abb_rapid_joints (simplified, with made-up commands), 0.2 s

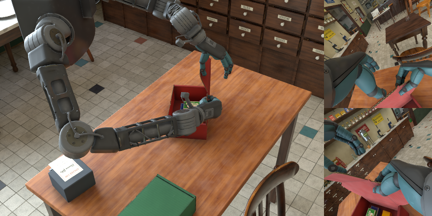R joints 32 49 -49 94 117 -31 12, 551 -104 998, -19 91 -36, 98 18 -6, 0, tips 16 39 125, 23 51 126, 5 52 124, -13 51 122. L joints 67 8 -66 92 30 -92 62, 568 -79 1100, 5 -1 -100, -99 11 -5, 62, tips 14 -11 125, 21 -89 126, 4 -88 125, -13 -88 122. Torso joints 425. Base. Camera 598 -1230 1914, -15 75 -65, 99 16 -5
T_ROB_R: MoveAbsJ [32.3,48.6,-49.3,93.8,116.9,-31.2,11.7], v10, fine, tool0;
T_ROB_R: g_MoveTo 0.0;
T_ROB_R: Set_thumb [15.9,38.9,125.0];
T_ROB_R: Set_index [22.8,50.8,125.5];
T_ROB_R: Set_middle [4.5,52.0,123.9];
T_ROB_R: Set_ring [-12.6,51.3,121.9];
T_ROB_L: MoveAbsJ [66.9,8.2,-66.2,92.5,29.8,-92.3,61.5], v10, fine, tool0;
T_ROB_L: g_MoveTo 62.4;
T_ROB_L: Set_thumb [14.1,-11.1,124.8];
T_ROB_L: Set_index [21.4,-88.8,125.6];
T_ROB_L: Set_middle [4.3,-88.3,125.1];
T_ROB_L: Set_ring [-12.7,-88.3,121.8];
Set_torso [424.7];
Set_base [0.0,0.0,0.0];

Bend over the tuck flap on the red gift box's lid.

T_ROB_R: MoveAbsJ [32.4,48.5,-49.5,93.5,116.8,-31.2,11.9], v20, fine, tool0;
T_ROB_R: Set_thumb [19.8,73.6,106.9];
T_ROB_R: Set_index [18.7,32.3,116.8];
T_ROB_R: Set_middle [4.5,48.0,121.8];
T_ROB_R: Set_ring [-11.5,45.1,119.7];
T_ROB_L: MoveAbsJ [64.5,10.5,-69.9,99.1,24.7,-92.2,66.3], v150, fine, tool0;
T_ROB_L: g_MoveTo 69.8;
T_ROB_L: Set_thumb [15.1,-3.1,123.8];
T_ROB_L: Set_index [21.4,-89.5,125.6];
T_ROB_L: Set_ring [-12.6,-88.4,121.8];
